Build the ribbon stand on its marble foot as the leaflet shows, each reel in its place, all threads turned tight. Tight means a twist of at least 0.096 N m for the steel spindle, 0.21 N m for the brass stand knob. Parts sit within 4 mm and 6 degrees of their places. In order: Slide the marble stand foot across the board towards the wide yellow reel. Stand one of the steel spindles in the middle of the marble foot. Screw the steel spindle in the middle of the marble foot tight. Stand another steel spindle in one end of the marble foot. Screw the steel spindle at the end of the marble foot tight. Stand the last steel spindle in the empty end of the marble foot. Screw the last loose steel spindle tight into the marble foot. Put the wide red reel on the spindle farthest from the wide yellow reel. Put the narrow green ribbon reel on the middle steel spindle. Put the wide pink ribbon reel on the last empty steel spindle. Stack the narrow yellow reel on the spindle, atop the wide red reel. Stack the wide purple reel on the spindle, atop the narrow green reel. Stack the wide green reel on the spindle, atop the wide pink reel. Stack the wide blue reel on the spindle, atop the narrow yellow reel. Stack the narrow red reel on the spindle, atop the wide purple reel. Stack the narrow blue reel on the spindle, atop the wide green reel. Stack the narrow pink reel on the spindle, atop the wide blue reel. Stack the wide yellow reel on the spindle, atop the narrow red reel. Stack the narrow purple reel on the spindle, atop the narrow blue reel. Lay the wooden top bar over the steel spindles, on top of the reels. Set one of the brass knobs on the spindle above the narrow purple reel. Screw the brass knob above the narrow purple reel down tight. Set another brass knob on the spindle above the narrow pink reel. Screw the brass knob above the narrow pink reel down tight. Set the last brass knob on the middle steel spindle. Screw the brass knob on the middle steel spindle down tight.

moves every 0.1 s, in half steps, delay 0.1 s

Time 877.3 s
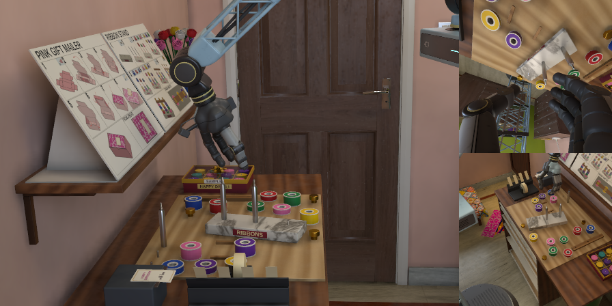C515 R499610655539590521457498590060t500457676i530541678m500541678r470541678e562479617

R484504479518434480500
R481506480518434485500
R476512482518434489500
R468518484515434495500
R461524484510434499500
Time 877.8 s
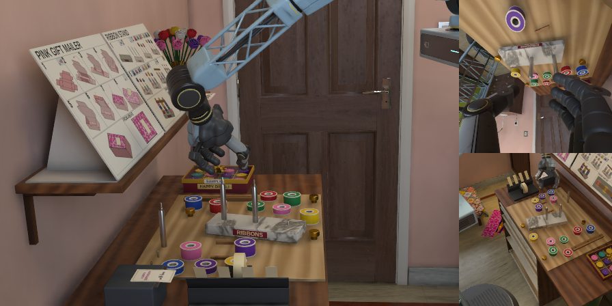C515 R493611651529578555413498549060t500457676i530541678m500541678r470541678e568492605

R455528490504436500500
R449530492502436501500e530512464
R448532494499438502500
R449534492499438502500
R448532494499438502500
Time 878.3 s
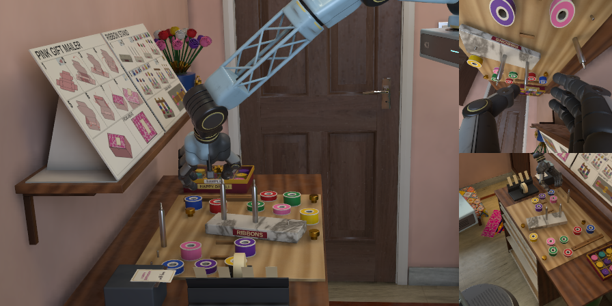C515 R480619647494575566400499492060t500457676i530541678m500541678r470541678e576496595

R447532495498438503500
R447532495498438503500
R449534496498438503500
R452534500499444502500
R456534505497454501500
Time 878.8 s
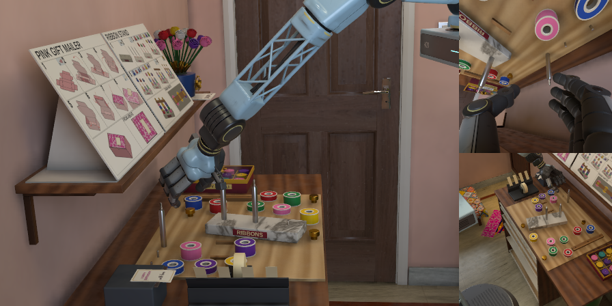C515 R465627645460575553420499440060t500457676i530541678m500541678r470541678e577497594

R464532511496472502500
R473528515496488502500
R487518511
hold
hold
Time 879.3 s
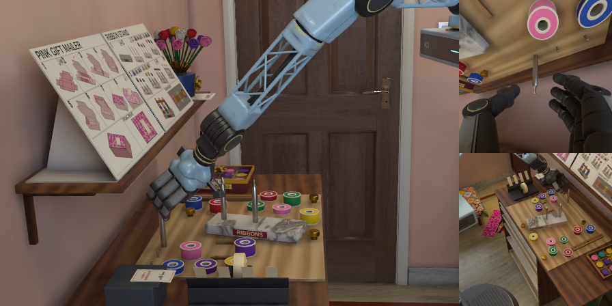C515 R457635646449575541436499423060t500457676i530541678m500541678r470541678e572501598

hold
hold
hold
R490514510t500503500i500497500m500497500r500497500
R480530519t500507500i500493500m500493500r500494500
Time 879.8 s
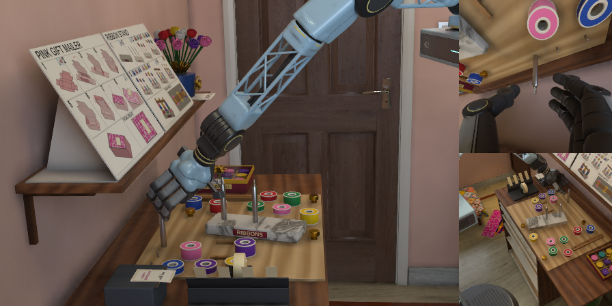C515 R457635646449575541436498423060t500457676i530541678m500541678r470541678e572501598

R475538523t500510500i500490500m500490500r500490500
R476536521t500512500i500489500m500489500r500489500
R480526514t500512500i500489500m500489500r500488500
R486522513t500512500i500489500m500489500r500489500
R489514507t500512500i500488500m500488500r500489500
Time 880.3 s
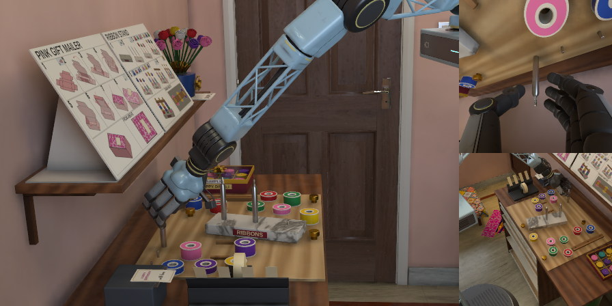C515 R451643651449575541435498424036t500469676i530529678m500528678r470528678e567510604

R495508504500498500500t500512500i500488500m500488500r500489500
Rt500503499i500498500m500498500r500499500
Rt500509496i500496498m500496498r500496498
Rt500514493i500494497m500492496r500493497
Rt500517493i500491497m500489496r500491497
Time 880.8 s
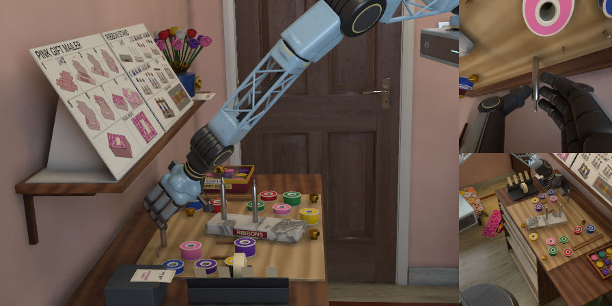C515 R450645652449575541436498423013t500481675i530517678m500518678r470517678e566512605

Rm500488496
Rm500486495r500496499
Rt500512495i500498499m500484494
R500496500r500498500
R500480500t500511496i500499500
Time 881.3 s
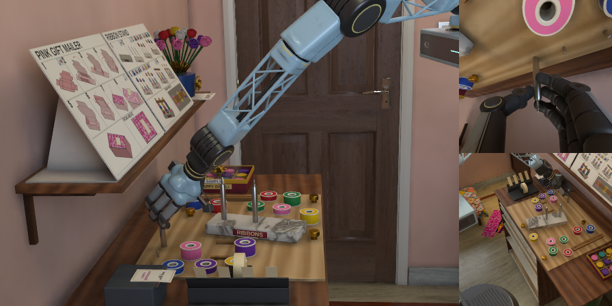C515 R450646652448575541436498423010t500486674i530508675m500520678r470508675e566512605

R502464501
R506450501
R515448502500502500500t500510496
R544456504500506500500t500509497i500500501m500485495r500501501
R573468505500508500500t500508497i500501501
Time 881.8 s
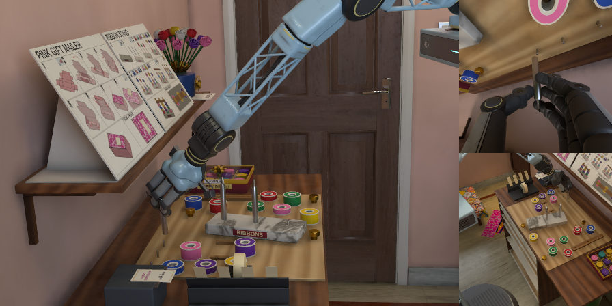C515 R452635652449575541436498424010t500486674i530508675m500520679r470507675e567503604

R598472506500510500500t500507497
R612474509503512499500t500507498m500487496
R618478512503514499500t500506498i500501500r500501500
R620486511500514500500t500505499
R621492509500514500500t500505498i500502500m500488496r500502500
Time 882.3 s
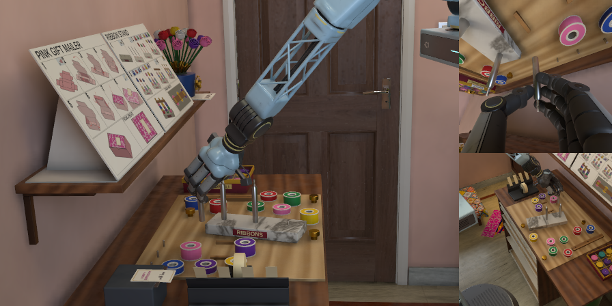C515 R480629655452575546429497430011t500485675i530509676m500519679r470508676e582493590

R622498512501514498500t500504498i500502501r500502501
R620500511501514498500
R620500511501514498500m500488496
R620502511503514499500t500505498
R617504509503512499500
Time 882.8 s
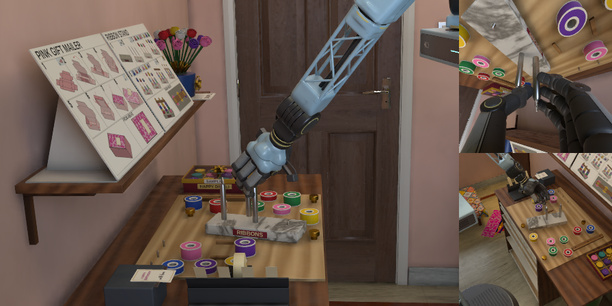C515 R512628659458575551421497439011t500484675i530511677m500518679r470510677e599488578

R603504508501512498500
R583504508501510498500
R556512507
R531518502501504498500
R512514500
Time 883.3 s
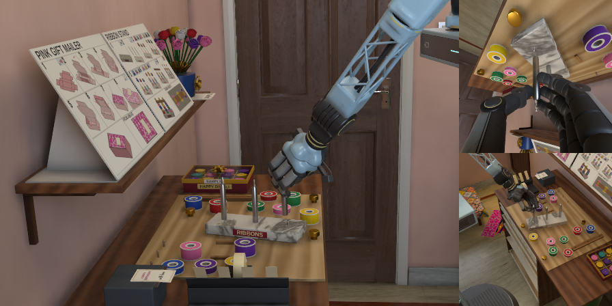C515 R534630661462575554417498445011t500484676i530511677m500518679r470510677e612489570

hold
hold
hold
R503504502498496503500
R507508504498494508500
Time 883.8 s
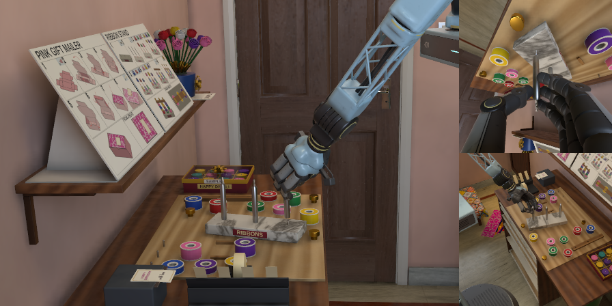C515 R534632661463575555416498445011t500484676i530511677m500518679r470510677e613491570

R507512504
R504516500501498503500
R500518500
R500518500
R500514500
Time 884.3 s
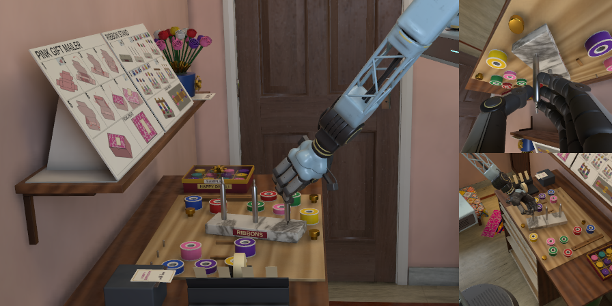C515 R535635661458574553418495443011t500484675i530511677m500518679r470510677e616497568

hold
hold
R500504500
hold
R500498500
R501494498
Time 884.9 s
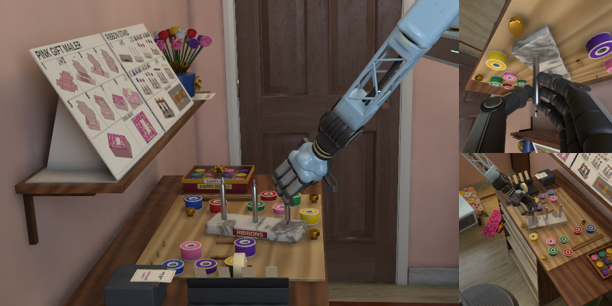C515 R535636661458574553418495443010t500484675i530511677m500518679r470510677e616498568

R500494496503502499500
R501494494504502500500
hold
hold
hold
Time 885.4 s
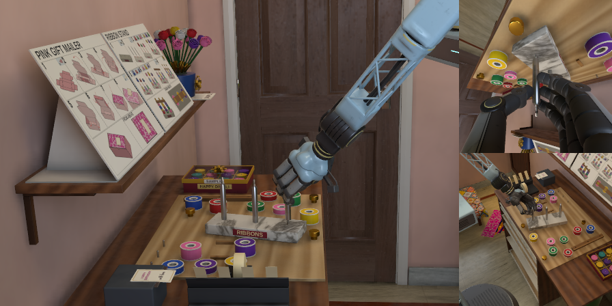C515 R536635660459573555417496444010t500484675i530511677m500517679r470510677e618498567

hold
hold
hold
R501500498
R501502498
R501504498
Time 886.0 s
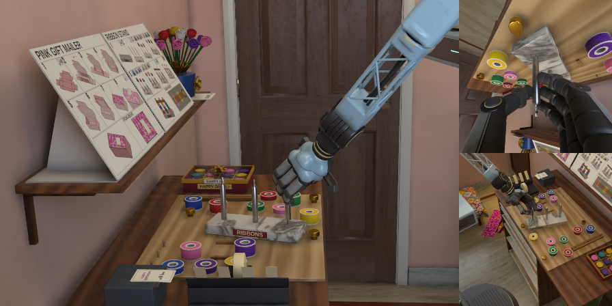C515 R536635660459573555417496444010t500484675i530511677m500517679r470510677e618498567

R502508501
R501510503
R499510502
R500510500
R500508500
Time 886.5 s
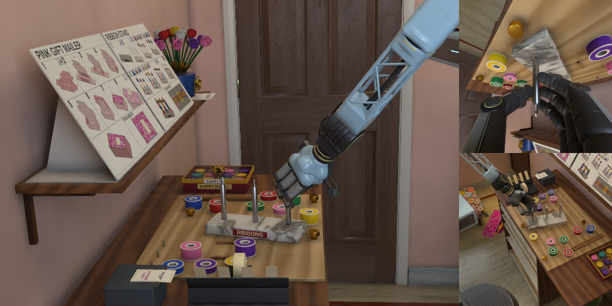C515 R536637660459573555417496444010t500484675i530511677m500517679r470510677e618500567

R500504500
R502502501
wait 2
Rt500504499m500491497
Rt500501500m500497499
Rt500499500m500501500
Ri500501500r500501500
Rt500499500i500502500r500502500
Rt500498500m500501500
Rt500497500i500504500m500503500r500504500
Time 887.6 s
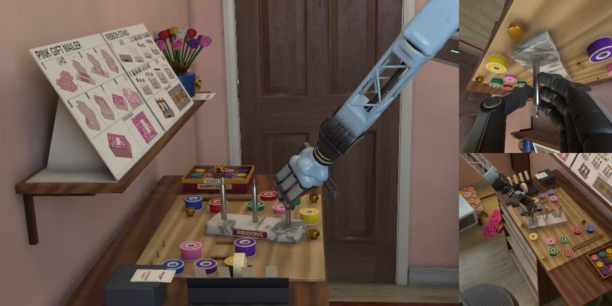C515 R536639660459573555417496444013t500483676i530512677m500520679r470512677e618502566

Rt500493500i500508501m500506499r500509501
Rt500492500i500510501m500506499r500510501
Ri500508501m500503499r500508501
Rm500499500
Rm500499500r500502500
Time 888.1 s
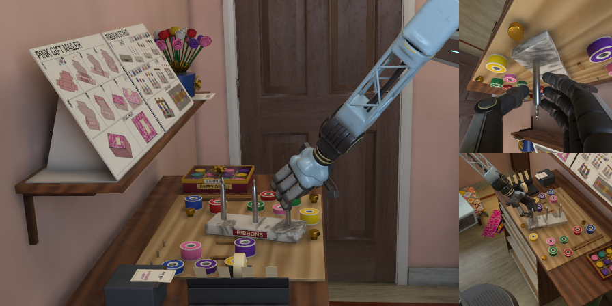C515 R536639660459573555417496444027t500475676i530523678m500525678r470522678e618502566

R500500500499500497500i500501500m500499500
R499498502492498493500i500501500r500501500
R497496505485494489500
R495494509480486486500
R496494507478478483500
R497494505478470478500e396412590
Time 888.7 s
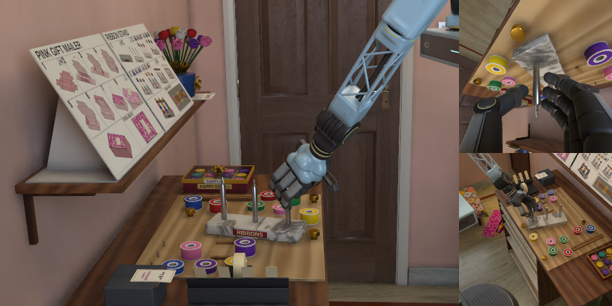C515 R535638661462580547420497440027t500474676i530524678m500524678r470524678e606491574

R496494507479464476500e400420597
R497494510477460475500e407430601
R496494507480462475500e416438602
R497494505484466475500e427446599
R495496504486468476500e433450600
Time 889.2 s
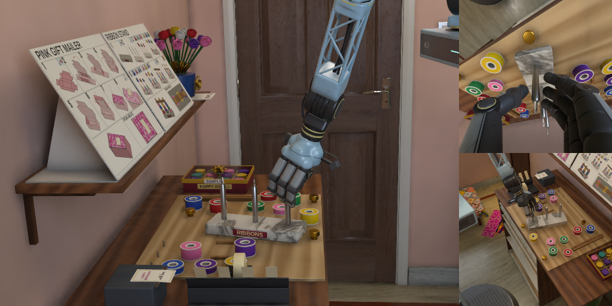C515 R535637661469593520443499418027t500474676i530524678m500524678r470524678e582472596

R497498505487472479500e442458598
R495496504490476481500
R495498504495478485500
R496498502496480486500
R499498502495482485500e462468598
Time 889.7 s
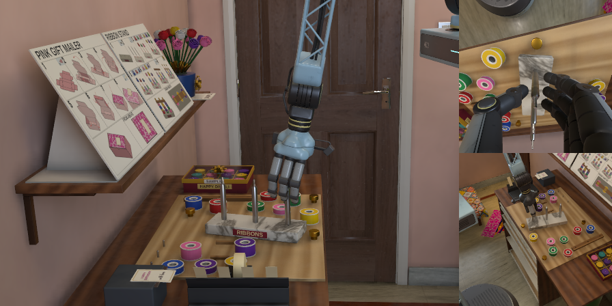C515 R534636662483598506464499407027t500474676i530524678m500524678r470524678e568461619

R496496502495482485500
R495498504496478486500e469476595
R495498501497474489500e484494539
R497500501499472490500e502512480
R499500497499470490500
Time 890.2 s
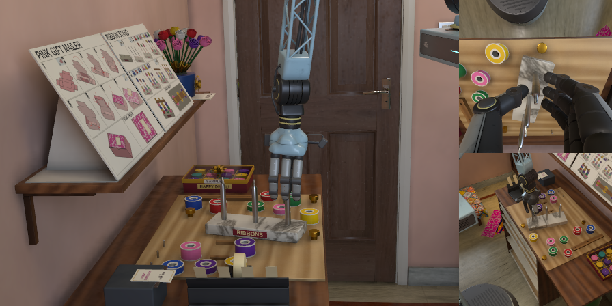C515 R533636662494600501483500401027t500474676i530524678m500524678r470524678e561455639

R500500500501466491500
R500498504500454496500
R499500502501438498500
R500500500500424500500
R500500500500412500500
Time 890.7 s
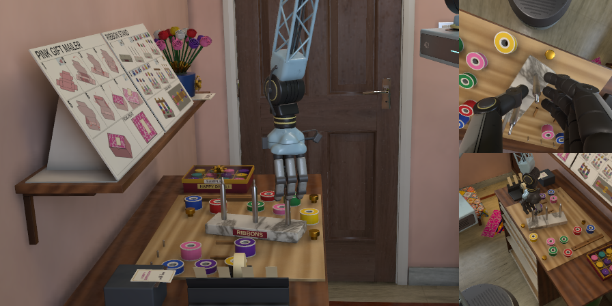C515 R533636662500600500523500403027t500474676i530524678m500524678r470524678e561457635

R499498502500404500500
R502500501500398500500e486486557
R501500498500396500500
R500500500500400500500
R500498500500418500500
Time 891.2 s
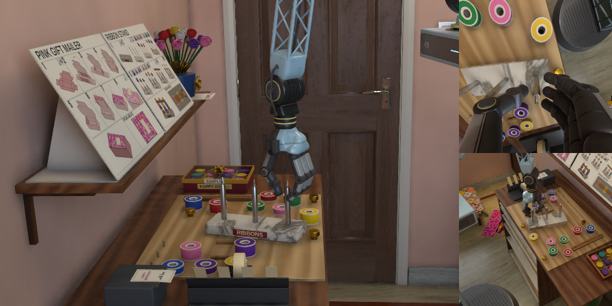C515 R533636662500600500590500457027t500474676i530524678m500524678r470524678e558454648

R500498500500442500500
R499500502500470500500
hold
hold
hold
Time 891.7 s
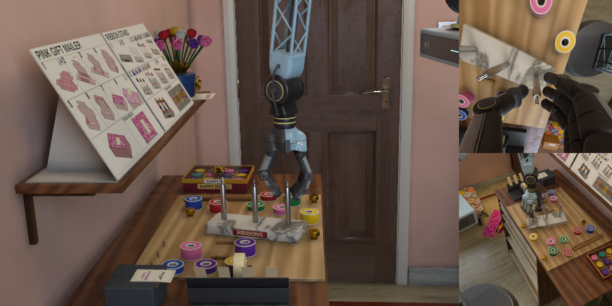C515 R533636662500600500600500501027t500474676i530524678m500524678r470524678e557454652

Rt500502500i500498500m500498500r500499500
Rt500505500i500495500m500494500r500495500
Rt500508500i500492500m500491500r500492500
Rt500504500i500495500m500495500r500496500
Rt500505500i500495500m500499500r500496500
Rt500500501i500501500m500498499r500501500
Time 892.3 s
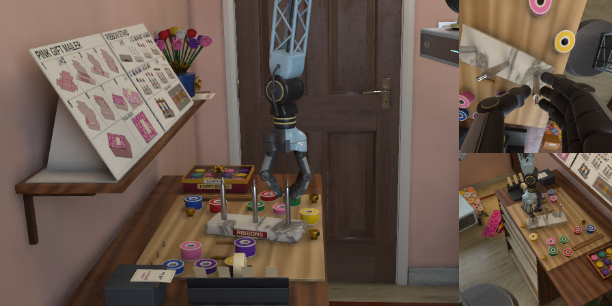C515 R533636662500600500600500501016t500480676i530518678m500519679r470518678e557454652

Rt500505498i500498499m500495498r500498499
Rt500511495i500495498m500492497r500495498
Rt500516492i500492497m500489496r500491497
Rm500489496
R500498500500506500500t500513494i500495498m500487496
R503498499500524500500t500512495
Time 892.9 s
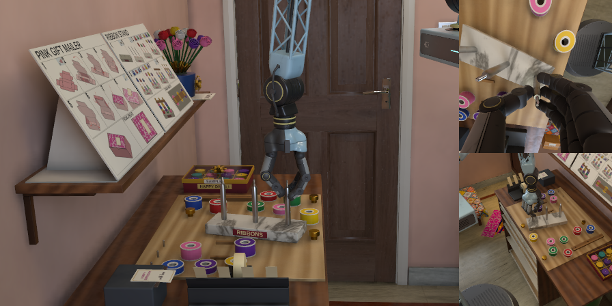C515 R533636662500600500600500501010t500485674i530510675m500519678r470510675e557454652

R503498499500548500500
R504498500500576500500i500499500
R504498500500598500500t500512495
R504498500500606500500e512508451
R503498499500604500500t500511496i500501501m500488496
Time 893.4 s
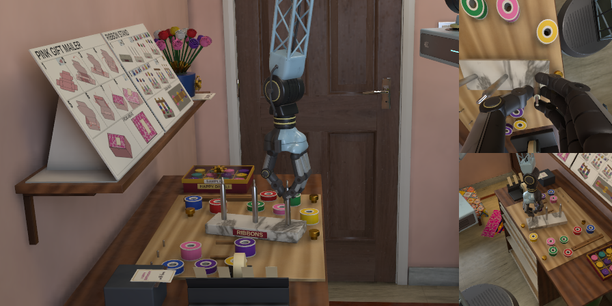C515 R534636662501600500587499450010t500485674i530507674m500519678r470509675e558455645

R503498499500598500500r500500501
R504498498502594501500t500510496
R502500497502590501500
R501500498500588500500t500509496
R501498498500586500500t500508497i500501501m500489497r500501500
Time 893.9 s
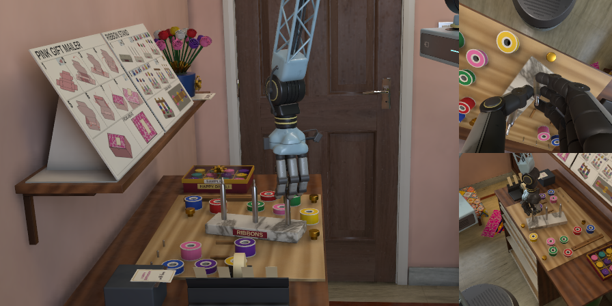C515 R534636662500600500515500401010t500485675i530508675m500518678r470509676e562458632

R501500498500586500500
R501500498500586500500t500507498m500490497
R501500498500586500500i500501500r500501501
R500500500500584500500t500506498r500501501
R498500499500584500500i500501500m500491497r500502501
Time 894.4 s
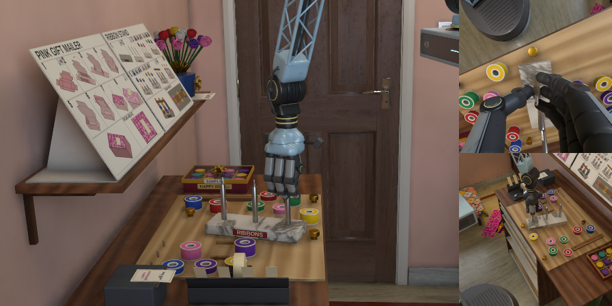C515 R535636662500600500440500420011t500484675i530509676m500518679r470510676e565461624

R498500499500584500500t500505498i500502500
R500500500500584500500
R500500500501582498500t500505498m500492497e512516470
R500500500501582498500
R500500500502584501500t500506498m500491497
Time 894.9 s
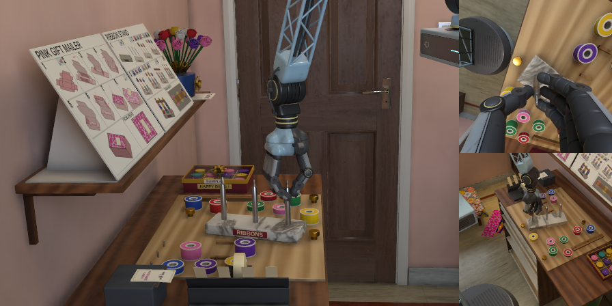C515 R534636662501600500401501485011t500484675i530511676m500518679r470511677e567464619

R499500502500584500500i500499500
R499500502500584500500m500490497r500499500e510514474
R500500500500580500500
R500500500500568500500m500491497e506512481
R499502502500552500500
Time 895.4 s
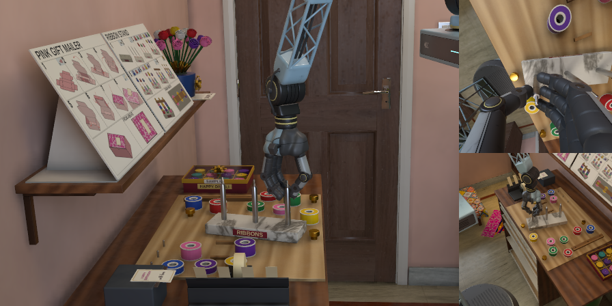C515 R534636661500600500418500557011t500484675i530511676m500518679r470511677e569467614

R499500502500528500500t500505498r500501500
Ri500501501
Rt500504498m500491497
hold
R502500501t500503499m500494498
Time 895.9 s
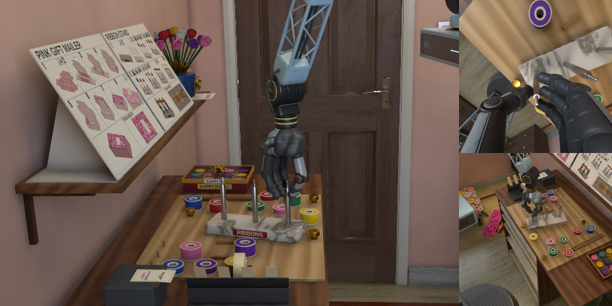C515 R534636661500600500434500575011t500483675i530512677m500518679r470511677e570468612

Rt500501500m500499500
R502498501t500500501m500501500
R502498501500498500500t500499500i500501500r500501500
R500500500500492500500m500501500r500502500
R500500500500478500500t500499499i500502499r500502500
R499500502500460500500t500496499i500504499m500504499r500504500
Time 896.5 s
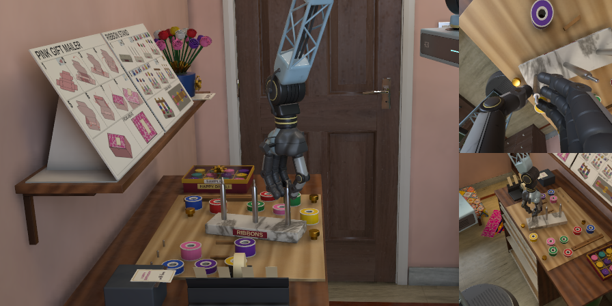C515 R534636661500600500431500572015t500482676i530513677m500520679r470513677e570468612

R501500503500438500500t500492500i500509501m500506499r500509501
R502500501500424500500i500509501m500505499r500509501
R502500501500418500500i500507502m500501500r500507501
R500500500500416500500i500504501
R501500503500416500500r500502500e484478539
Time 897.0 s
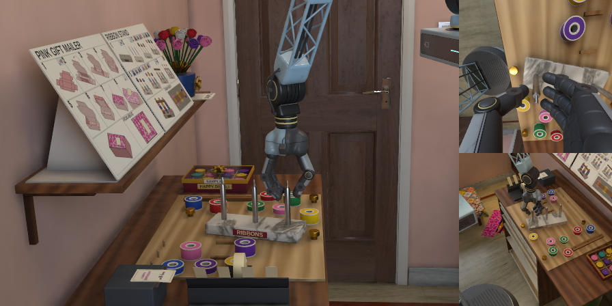C515 R534636662500600500402500518027t500475676i530522678m500525678r470522678e569467614

R501500503500418500500e481474549
R500500504500418500500i500501500
R499500502500418500500
R500500500500418500500
R499500502500416500500
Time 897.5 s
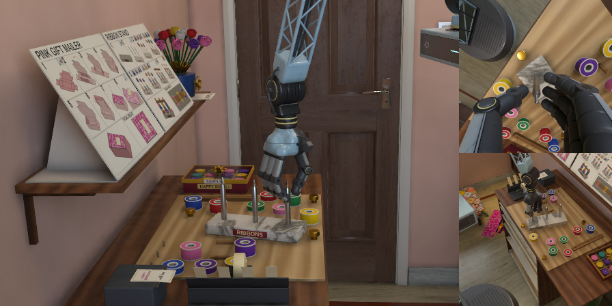C515 R534636662500600500417500445027t500474676i530524678m500524678r470524678e566463622

R500500504500416500500
R500500500500414500500
R501500498500414500500e491488527
R500498500500414500500
R499498502500414500500
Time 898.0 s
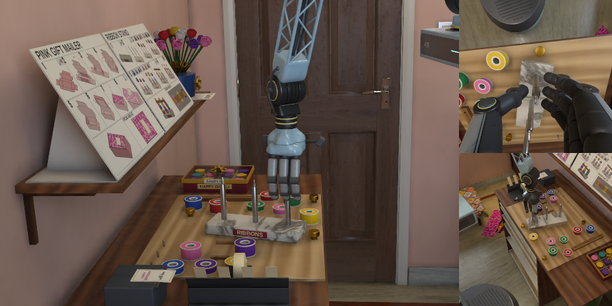C515 R534636662500600500480500402027t500474676i530524678m500524678r470524678e564460627

R499500502500412500500e489488535
R498500499500412500500
R497500501500410500500e488488541
R500500500500406500500
R500500500500406500500e487486550
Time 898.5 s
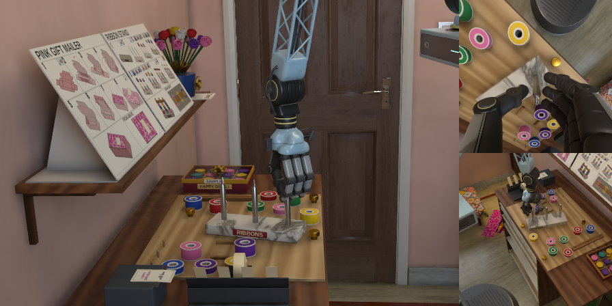C515 R534636662500600500559500419027t500474676i530524678m500524678r470524678e561457636

R500500500500414500500
R498500499500422500500
R499498497500420500500
R501498498500408500500
R500500500500398500500
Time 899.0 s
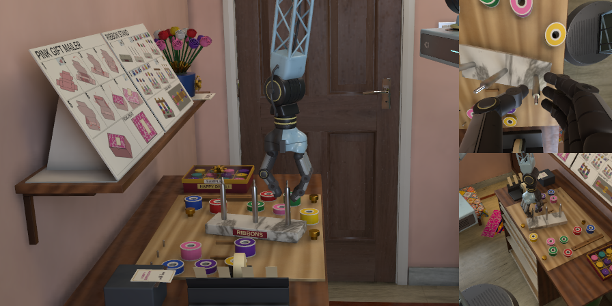C515 R534636662500600500599500485027t500474676i530524678m500524678r470524678e558454647

R500500500498394499500
R501500498498394499500
R501500498500394500500
R501500498500392500500
R503500499500392500500
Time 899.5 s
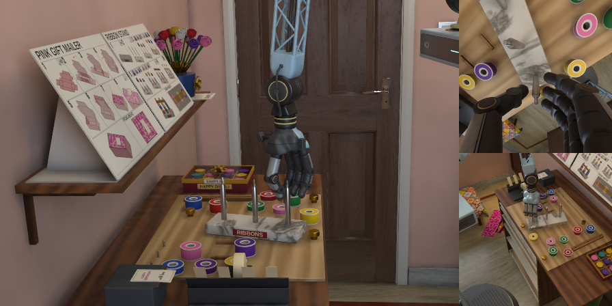C515 R534636662500600500567500574027t500474676i530524678m500524678r470524678e556453657

R503500499500396500500
R502500501500408500500
R500500500500416500500
R500500500500426500500
R502500501500438500500
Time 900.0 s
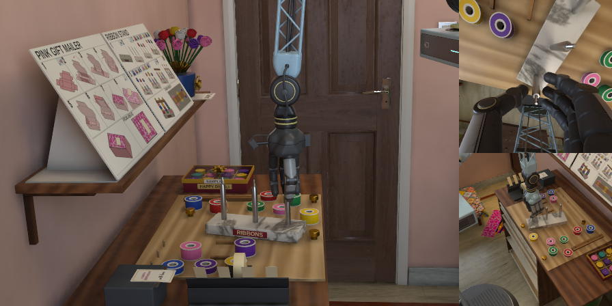C515 R534636661500600500485500599027t500474676i530524678m500524678r470524678e555453661

R503498499500462500500
R500498500500484500500
R500500500
hold
Ri500499500m500499500
Rt500504500i500496500m500495500r500496500
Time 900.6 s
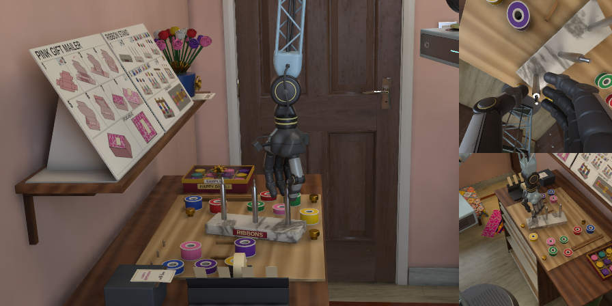C515 R534636661500600500462500592027t500474676i530524678m500524678r470524678e555453661

Rt500507500i500495500m500494500r500493500
Ri500495500m500494500r500494500
Ri500495500m500494500r500495500
Rt500505500i500495500m500499500r500495500
Rt500501500i500499500m500498499r500500499
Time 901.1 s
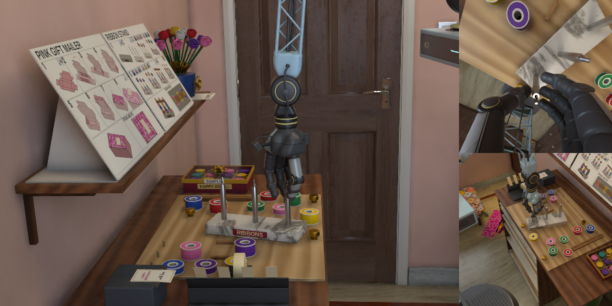C515 R534636662500600500462500592014t500481676i530518678m500518679r470517678e555453661

Rt500506498i500498499m500495498r500498499
Rt500511495i500496498m500492497r500496498
R500500500500516500500t500513494i500494497m500490496r500495498
R499500502500538500500t500512495i500494498m500489497r500494499e501500489
R499498502500568500500
R499498502500592500500
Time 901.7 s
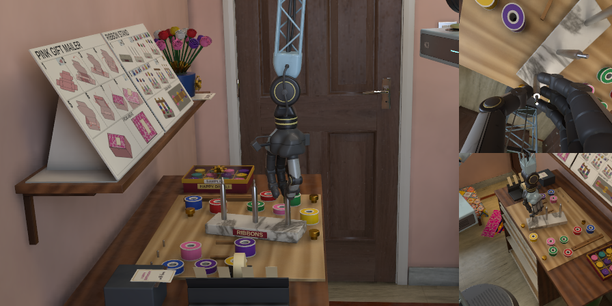C515 R534636661500600500474500597011t500484675i530511676m500518678r470511676e555453660

R498500503500604500500t500511496
R498500503500608500500t500510496e505504471
R499500502500610500500t500509497i500501501r500501500
R498500503500608500500m500490497
R500500504500608500500t500508497i500501501m500491497r500502500
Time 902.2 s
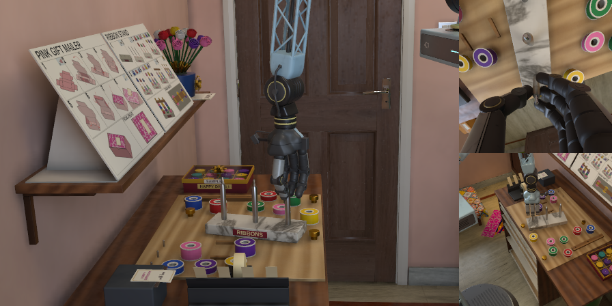C515 R534636661501600500562499579011t500484675i530509676m500518679r470509676e557454653

R501500503500608500500t500507497i500501500
R501500503502606501500i500501500
R501500503502600501500
R501500503500596500500
R501500503500592500500
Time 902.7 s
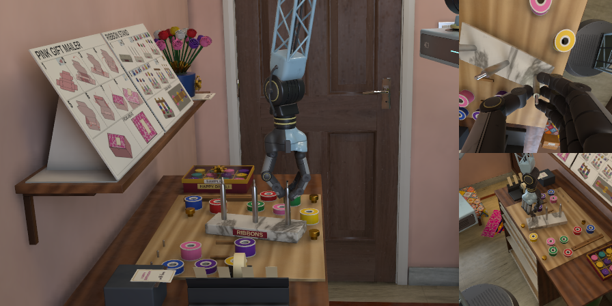C515 R534636662500600500600500493011t500484675i530511676m500518679r470510676e560456639

R501500503500590500500
R502500504502588501500
R503500502500588500500
R502500501500586500500
R502500501501586498500
